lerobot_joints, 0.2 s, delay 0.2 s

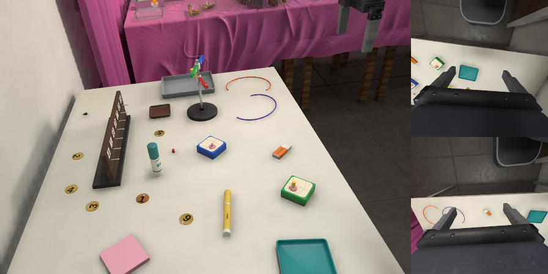R joints 31 2 7 84 -19 85 -24, 357 -450 281, 0 0 -100, 0 100 0, 110. L joints -40 33 -4 75 -14 85 39, 446 -6 270, 0 0 -100, 0 100 0, 110. Torso joints 424. Base. Camera 788 276 598, -7 -80 -59, -99 14 -8
{"right_j1.pos": 31.1, "right_j2.pos": 2.2, "right_j3.pos": 7.2, "right_j4.pos": 84.2, "right_j5.pos": -18.6, "right_j6.pos": 85.5, "right_j7.pos": -23.8, "right_grip.pos": 100, "left_j1.pos": -39.6, "left_j2.pos": 32.8, "left_j3.pos": -4.2, "left_j4.pos": 74.6, "left_j5.pos": -14.0, "left_j6.pos": 84.8, "left_j7.pos": 38.6, "left_grip.pos": 100, "t1.pos": 424.0, "forward.pos": 0.0, "left.pos": 0.0, "turn_left.pos": 0.0}

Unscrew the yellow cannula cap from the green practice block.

{"right_j1.pos": 31.0, "right_j2.pos": 2.6, "right_j3.pos": 7.3, "right_j4.pos": 83.8, "right_j5.pos": -18.7, "right_j6.pos": 85.6, "right_j7.pos": -23.6, "right_grip.pos": 100, "left_j1.pos": -39.4, "left_j2.pos": 33.2, "left_j3.pos": -4.2, "left_j4.pos": 74.1, "left_j5.pos": -13.9, "left_j6.pos": 85.0, "left_j7.pos": 38.4, "left_grip.pos": 100, "t1.pos": 424.0, "forward.pos": 10.4, "left.pos": -1.4, "turn_left.pos": 0.0}
